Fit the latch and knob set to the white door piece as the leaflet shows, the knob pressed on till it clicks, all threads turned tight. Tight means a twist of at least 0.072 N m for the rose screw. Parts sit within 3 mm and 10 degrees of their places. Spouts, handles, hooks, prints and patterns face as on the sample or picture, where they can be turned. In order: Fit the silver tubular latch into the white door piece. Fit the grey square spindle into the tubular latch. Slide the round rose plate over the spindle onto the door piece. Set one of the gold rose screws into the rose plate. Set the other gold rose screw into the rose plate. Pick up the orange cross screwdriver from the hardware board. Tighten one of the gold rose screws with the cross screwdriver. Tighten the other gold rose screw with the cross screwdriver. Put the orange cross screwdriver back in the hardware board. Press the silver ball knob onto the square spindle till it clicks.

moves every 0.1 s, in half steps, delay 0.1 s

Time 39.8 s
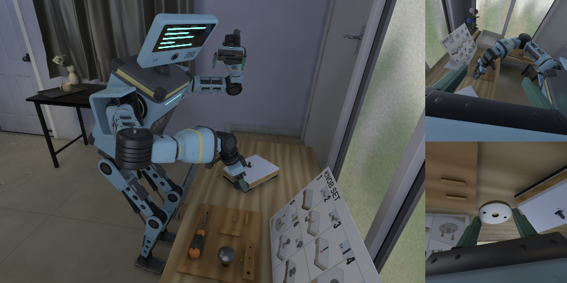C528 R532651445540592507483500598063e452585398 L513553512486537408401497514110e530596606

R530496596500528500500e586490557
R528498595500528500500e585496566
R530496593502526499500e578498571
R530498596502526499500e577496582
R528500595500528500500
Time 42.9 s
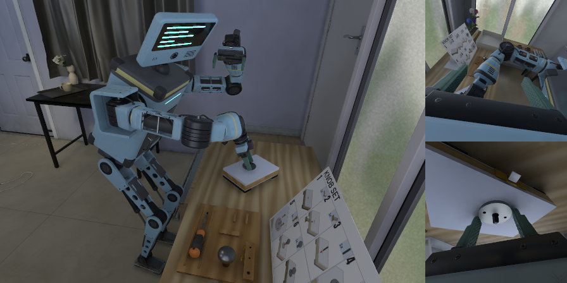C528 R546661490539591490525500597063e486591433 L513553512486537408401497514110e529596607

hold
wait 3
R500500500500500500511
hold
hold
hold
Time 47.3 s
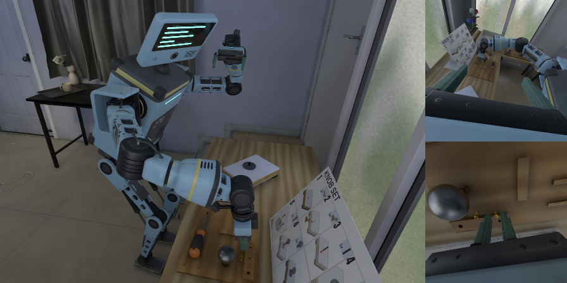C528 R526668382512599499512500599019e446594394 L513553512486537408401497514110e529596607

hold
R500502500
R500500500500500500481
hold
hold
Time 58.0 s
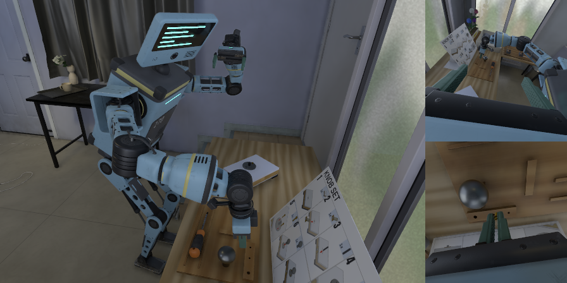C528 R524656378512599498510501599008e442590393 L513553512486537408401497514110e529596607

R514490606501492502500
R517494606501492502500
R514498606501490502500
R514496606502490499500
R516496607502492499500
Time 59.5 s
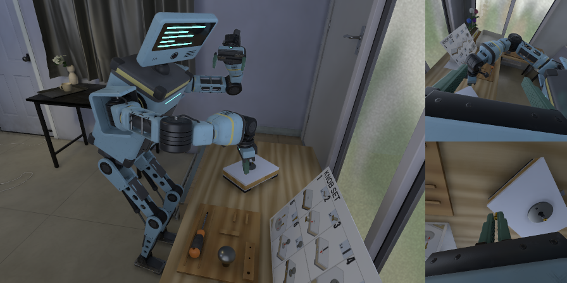C528 R537650464512599501486500599008e473583414 L513553512486537408401497514110e529596607

R514504599500492500500
R510514571500494500500
R506520541
R504516518502498499500
hold
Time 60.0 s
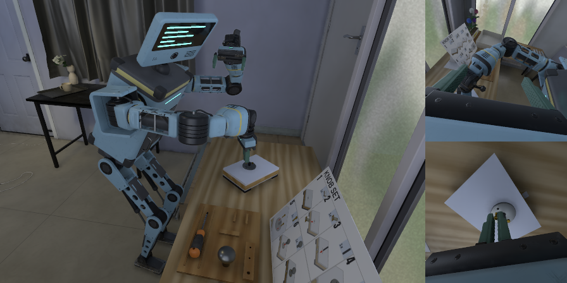C528 R540653487511599502480500598008e484586429 L513553512486537408401497514110e529596607

hold
hold
R500510500
R499518498
R499514498
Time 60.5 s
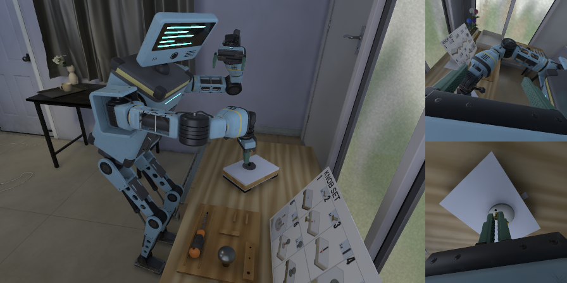C528 R540655487512599502479500598008e484587429 L513553512486537408401497514110e529596607

hold
hold
R500502500
R501506502
R501508502500502500500
R500510500
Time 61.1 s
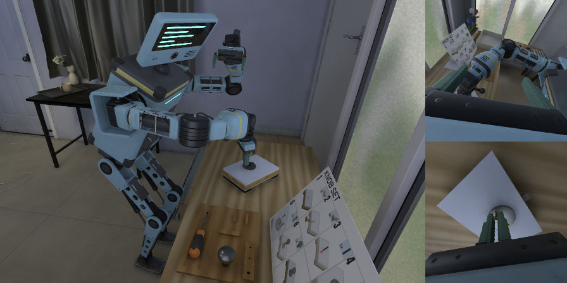C528 R540657487512599502480500598008e484588429 L513553512486537408401497514110e529596607

R500510500
R500510500
R500510500
hold
hold
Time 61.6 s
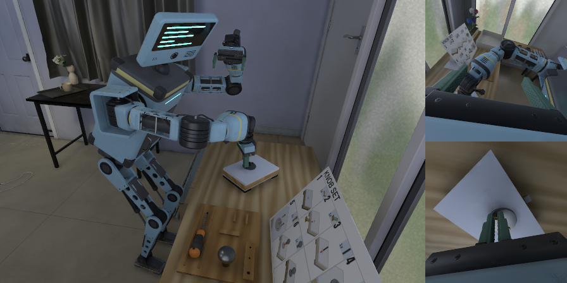C528 R540659487512599502480500598008e484589429 L513553512486537408401497514110e529596607

hold
R500500500500500500510
R500500500500500500508
hold
hold
R500488500
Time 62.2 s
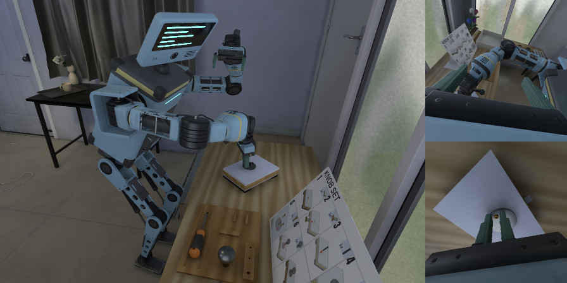C528 R540659487512599502480500598016e484589429 L513553512486537408401497514110e529596607

R500468500e500476500
R492454483500494500540
R477454454502484499540
R464468429505476496540
R455490413505470496532
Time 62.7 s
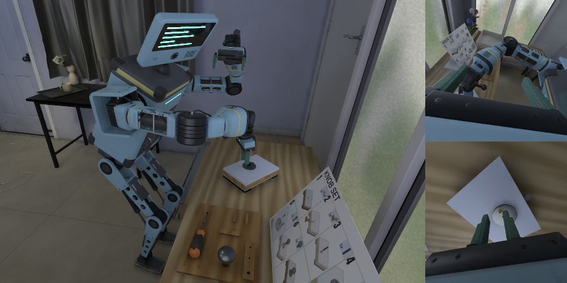C528 R537650480512599504472500596042e477584419 L513553513486537408401497514110e530596607

R451502409505468496500
R451508409505468496500
R452510410505468496500e416506431
R452512410503468498500
R451510409503468498500
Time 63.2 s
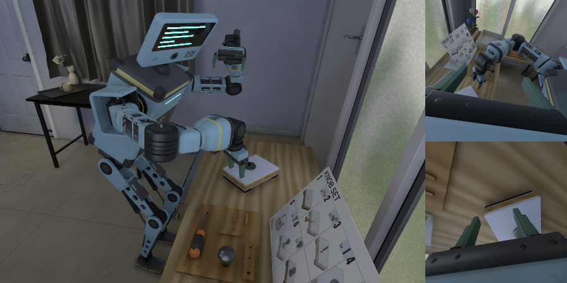C528 R525651458514598512447497585066e459586402 L513553512486537408401497514110e529596607

R451510409505468496500
R451510409503468495500
R451510409503466495500
R451510411505466496500e424504478
R451510409503468498500
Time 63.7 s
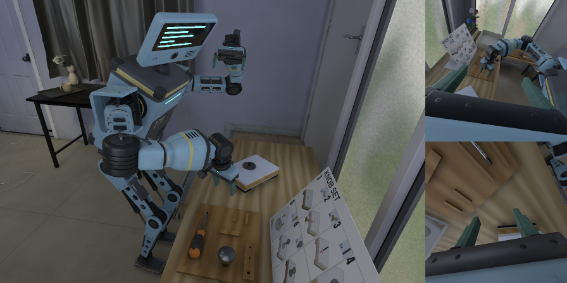C528 R510654430513597520422497562066e431589389 L513553512486537408401497514110e529596607

R454510409502468496500
R451512409503468495500
R452510410505468496500
R451510411505468496500
R458510424502472496500
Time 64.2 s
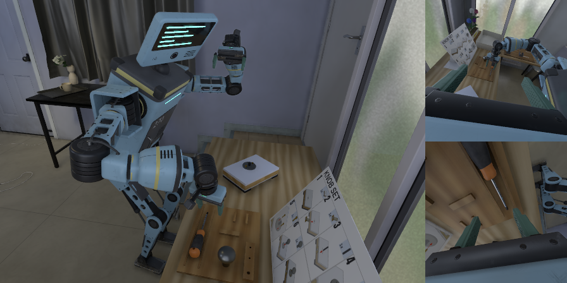C528 R496657405509596528407498536066e414591387 L513553512486537408401497514110e529596607

R469508441500478497500
R482504464502486499500
hold
R498500497
hold
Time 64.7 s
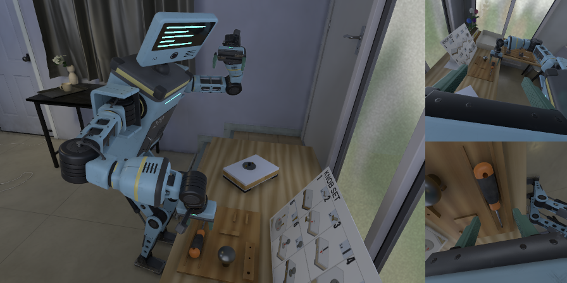C528 R490658394507595530403500522066e411592387 L513553512486537408401497514110e529596607

hold
R503522500500498500480
R503544500
R500552500500498500500
R500548500e513504500
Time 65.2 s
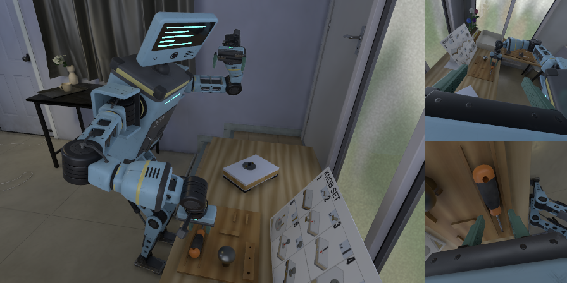C528 R490666394506595530402500521046e413594387 L513553512486537408401497514110e529596607

R500532500
R502514499
hold
hold
R500500500500500500460
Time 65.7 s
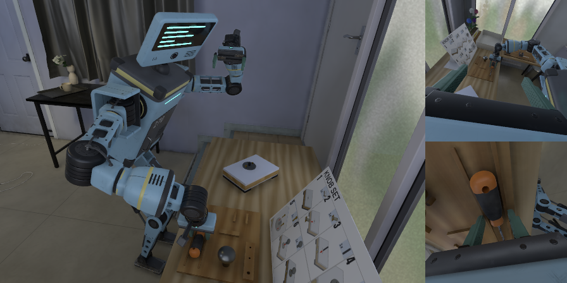C528 R490670394506595530402500521046e414594387 L513553512486537408401497514110e529596607

R500500500500500500460
R500500500500500500460
hold
hold
hold
R498478501 L509506495503488508460
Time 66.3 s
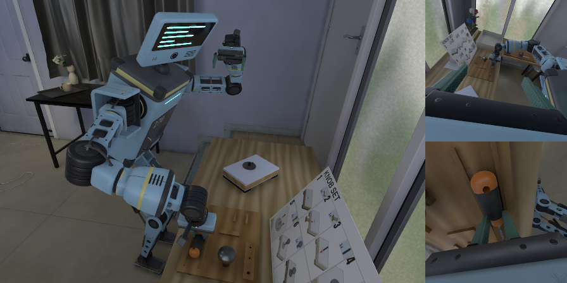C528 R490670394506595530402500521026e414594387 L513553512486537408401497514110e529596607

R500452503500502500500 L519512488506474518460
R507428512501510502500 L526516482510462525460
R517416528502520503500 L532522480513456530467
R532428551506534508500 L535524480512452531500
R544446569509548511500 L535524480513452533500
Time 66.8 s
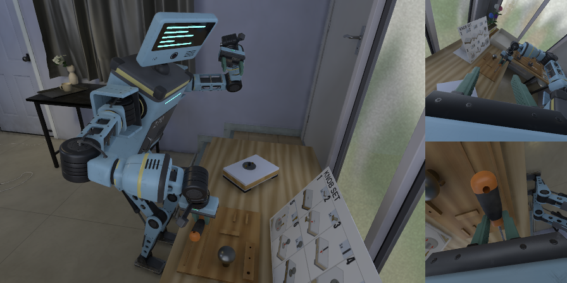C528 R494652400509595531407497536026e413590387 L521558507508546411406474478060e530590607

R551464577510554513500 L535524480513452533500
R549472576511556511500e540486502 L534524478513450533500
R547476573514556512500 L531524481513452533500
R543476571515556513500 L529524482512452531500
R542478569520554515500 L530522484512452531500
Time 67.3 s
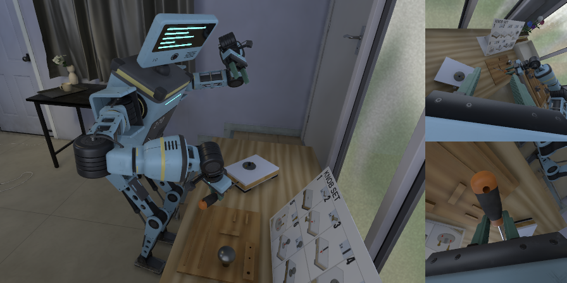C528 R507644421515592536439481577026e423588388 L530565502529562427438454436060e530581599

R541480565522552516500 L530526484513452533500
R541482562524552514500 L529526482513452533500
R537482560525552516500 L528524483515452532500
R536480558528550516500 L528524483515452532500
R536480558528548516500 L525526483513452533500e489462460
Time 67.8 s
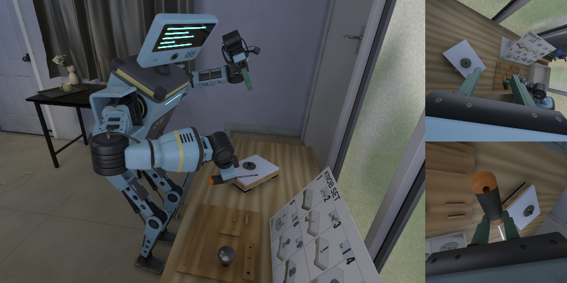C528 R518639438522585547485455588026e432587390 L538572497535581452488453412060e529573585

R535482554528548516500 L525526483512452531500e485450471
R534482552531548517500 L525526483512452531500e483454465
R531484549532546521500 L523528484513452533500e481462454
R531480549532544521500 L522526483513452533500e479466450
R530480548533544522500 L520528484513452533500e478474446
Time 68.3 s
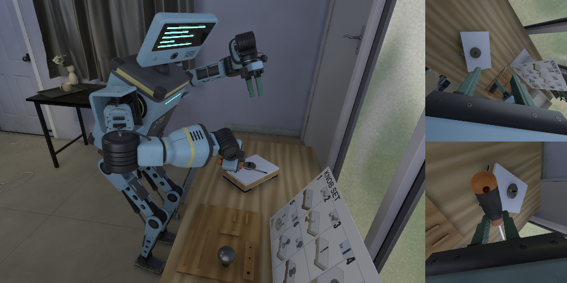C528 R527634453532575558531434568026e439586392 L545579492523595477542469415060e524561574

R529484546531542524500 L520532484512454531500e480488439
R530484545533540525500 L519544482512456529500e482502438
R529484543535540526500 L518556484511460527500
R528486542535540526500 L511558489507476515500
R525484541534538527500 L503550495501492504500
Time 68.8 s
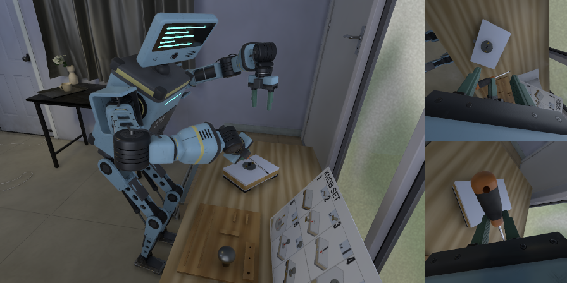C528 R535630464539564566564429531026e444586394 L549590488504600493575492434060e520562561

R525482541535536528500 L498530501
R526484540537536527500
R525486539537536527500 L500500500
R524486537538536529500
R526486536538536529500
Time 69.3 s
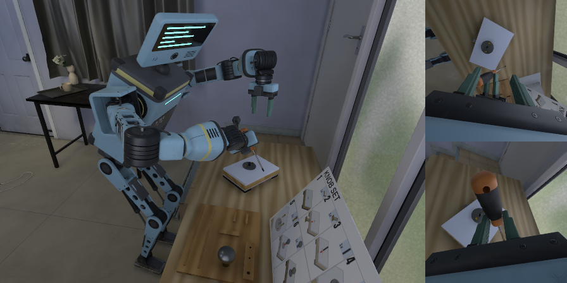C528 R543626476549550571584450478026e451585397 L549596488504600492576492435060e522566562

R526484536537536527500
R526484536537534527500
R524486534535534528500
R521490530529528523500
R516492520524522517500
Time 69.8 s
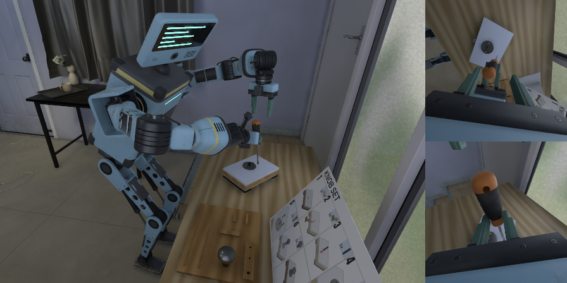C528 R549622485559541569580482442026e457579401 L549596488504600492576492435060e522566562

R509496511513512510500
hold
hold
hold
R500500500 L497518500501498502488
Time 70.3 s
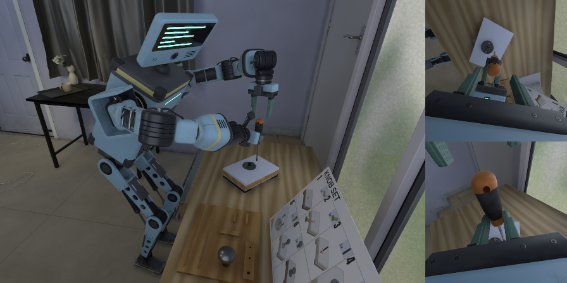C528 R551621487562539568576492435026e460575404 L549596488504600492576492435060e522566562

L493538501501496502500
L496552498
L500556497
L500548497
L500534497
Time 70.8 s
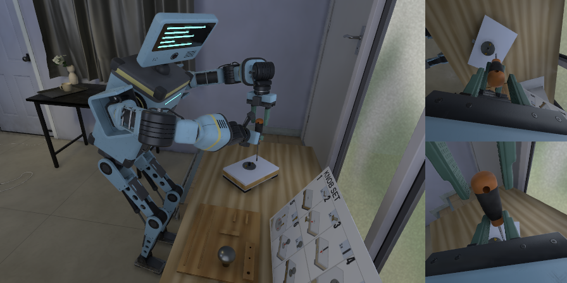C528 R551621487562539568576492435026e460575404 L548608488504600493577493436048e525572564

L500518497
L500506500
hold
L500500500500500500460
L500498500500500500460
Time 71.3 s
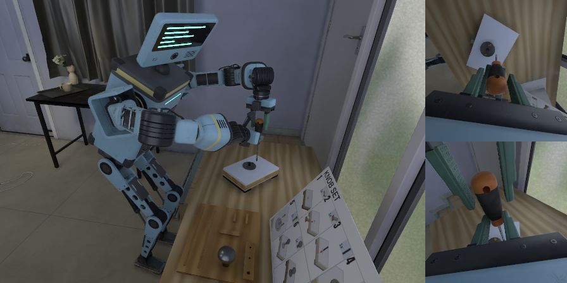C528 R551621487562539568576492435026e460575404 L548611487504600493577493436046e525574564

L500498500500500500460
R500500500500502500500 L500500500500500500467
hold
hold
R500500500500500500526
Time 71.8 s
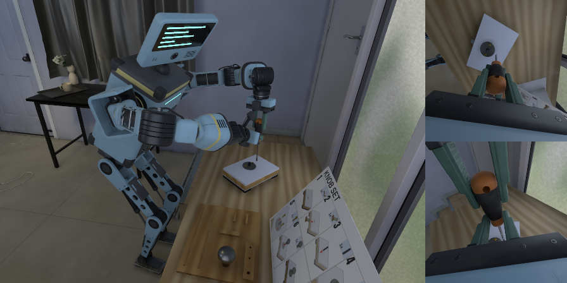C528 R551621487562539568576492435026e460574404 L548611487504600493577493436032e525574564

hold
hold
hold
R499498498
R490494490
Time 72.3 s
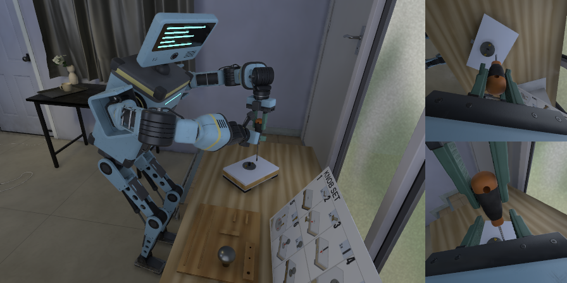C528 R551621487562539568576492435052e460574404 L548611487504600493577493436032e525574564

R480488478 L501498502
R468480462 L504494505501494502500
R458476449 L511492511502484503500
R460478440 L523502520505472503500
R468486436502500499500 L531514527508464504500
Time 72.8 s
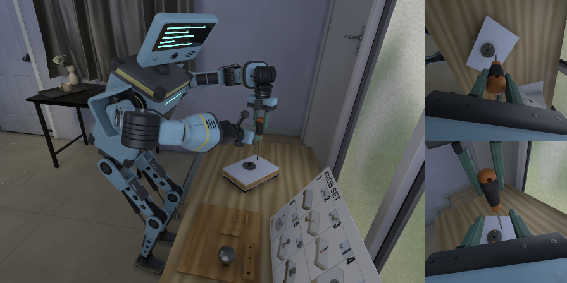C528 R543617477562539568576492435052e450573398 L550610489503600494582495443032e525573564

R478494446 L530518525508466504500
R488498461 L522514518507472505500
R494498482 L510508510504486502500
hold
L500500500500500500500
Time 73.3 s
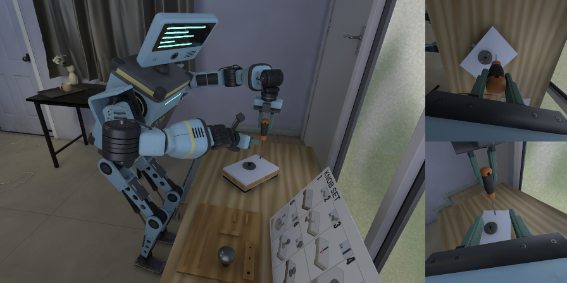C528 R538615467563538568575492435052e438579392 L556613494500600500593500464032e525574563

hold
hold
L487500500
L474502500
L467504500
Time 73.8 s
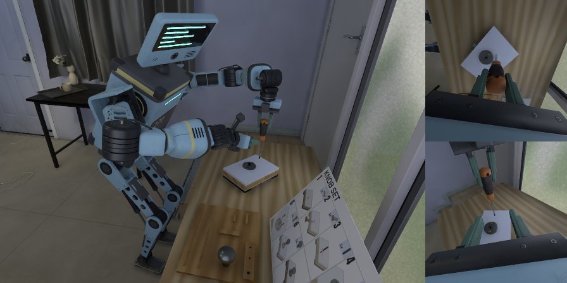C528 R538615467563538568575492435052e438579392 L554613494500600500593500464032e525574564

L464506500501500502500
L474514500
L489522499
L497516500
hold
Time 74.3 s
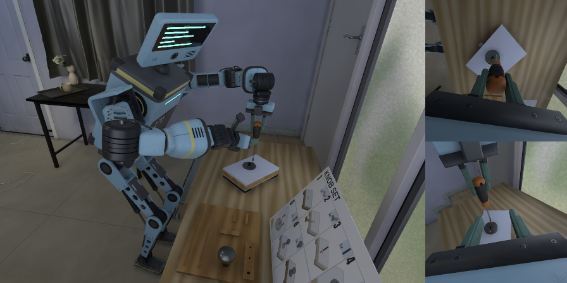C528 R538615467563538568575492435052e438579392 L548617494499600501593501464032e526577566

hold
L500500500
hold
L498504501
L497506500
L497510500
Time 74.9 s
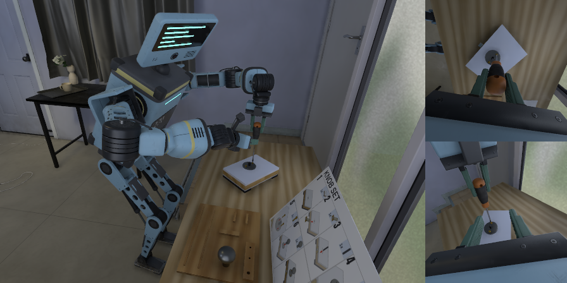C528 R538615467563538568575492435052e438579392 L548618494499600501593501464032e527577567

L500512500500508500500
L501510502500548500500
L500508503501590502500
L501508502501610502500
L501508502501616502500
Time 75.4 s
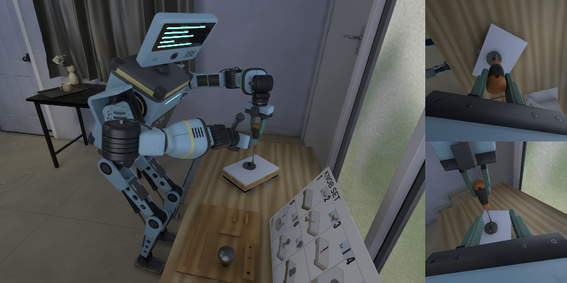C528 R538615467563538568575492435052e438579392 L548619494500600500568500426032e527578567

L501508502501616502500
R502500499 L500508500502616499500
L500508500502616499500
L501506502500614500500
L501506502500616500500
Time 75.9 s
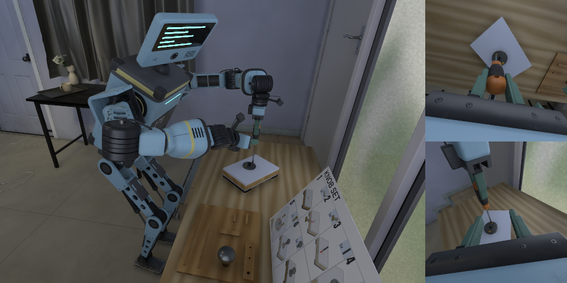C528 R538615467563538568576492435052e438579392 L548619494501600501466501406032e527579567

L501506502500616500500
L500506500500616500500
L502506499500614500500
L502506499500614500500
L502506499500616500500
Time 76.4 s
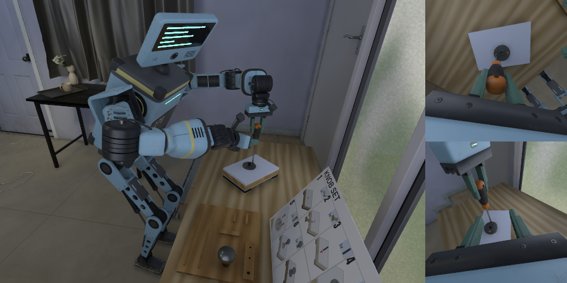C528 R538615467563538568575492435052e438579392 L548619494501600500400501497032e527580568

L500506500500616500500
L500506500500616500500
L502506499500614500500
L502506499500614500500
L502506499500616500500
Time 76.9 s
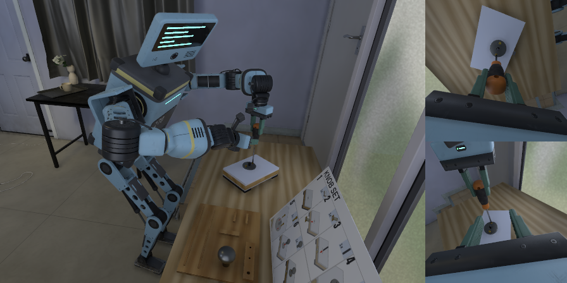C528 R538615467563538568575492435052e438579392 L548619494501600499441501581032e527580568

L502506499500616503500
L502506499500616503500
L499506498500608500500
L497506500500568500500
hold
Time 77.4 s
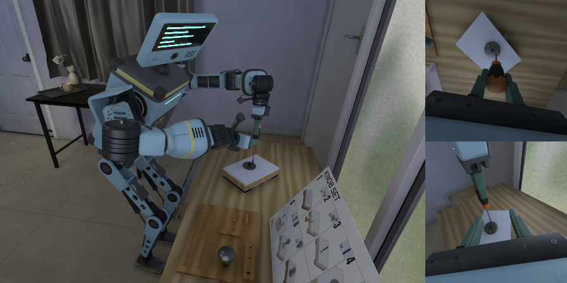C528 R538615467563538568575492435052e438579392 L548619494501600499541501591032e527581568

hold
hold
L500498500
L500490500501494502500
L499488498501454502500
L499492498500408500500
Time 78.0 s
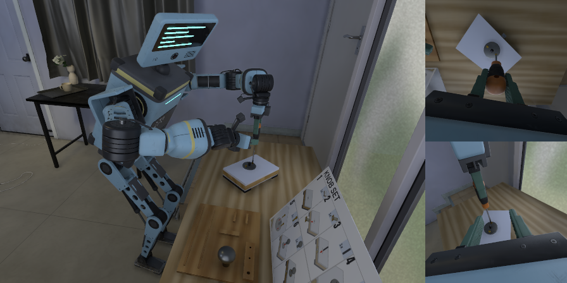C528 R538615467563538568575492435052e438579392 L548618494500600499528501596032e527580567

L500498500500390500500
L501500502500386500500
L500500500500386500500
L500500500499386498500
L499500498499386498500
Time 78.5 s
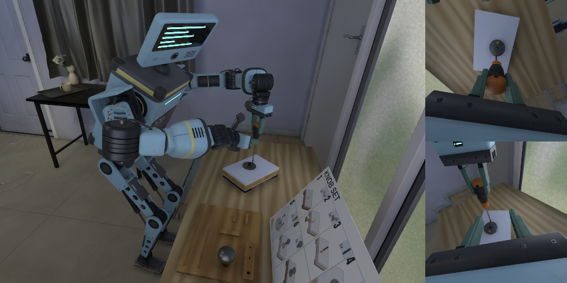C528 R538615467563538568575492435052e438579392 L548618494501600499430501571032e527579568

L500500500500384500500
L500500500500384500500
L500500500500386500500
L497500500500388500500
L498500501500386500500
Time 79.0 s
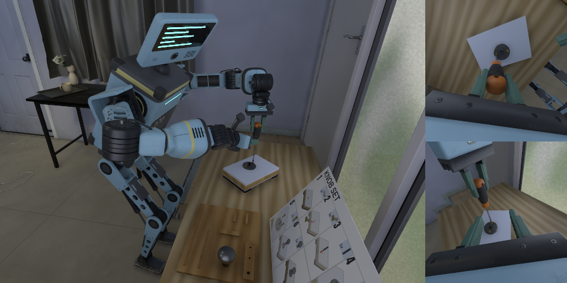C528 R538615467563538568575492435052e438579392 L548618494501600500404501471032e527579567

L500500500500384500500
L500500500500386500500e499490498
L500500500500386500500
L500498500500384500500
L500500500500386500500
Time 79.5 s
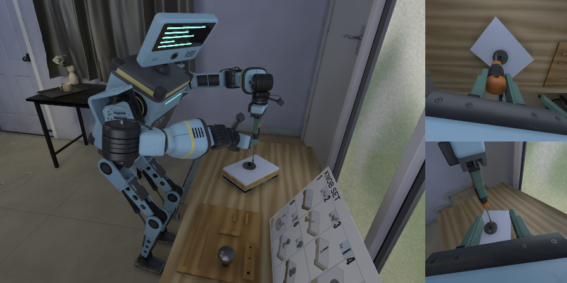C528 R538615467563538568575492435052e438579392 L548618494500600501482501402032e527577567

L500500500502388499500
L500500500502386499500
L500500500500384500500
L502500499500384500500
L503500500500394500500
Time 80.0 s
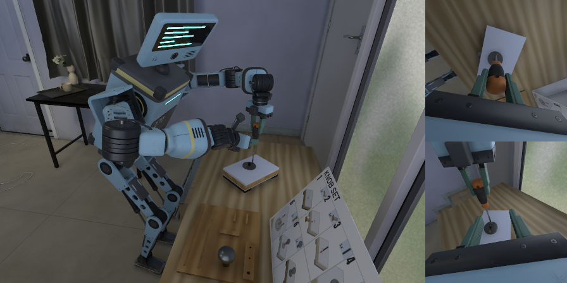C528 R538615467563538568575492435052e438579392 L548618494500600501572501430032e527577567

L500500500500434500500
hold
hold
L500500500500500500500
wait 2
L500504500
L500510500498508501500
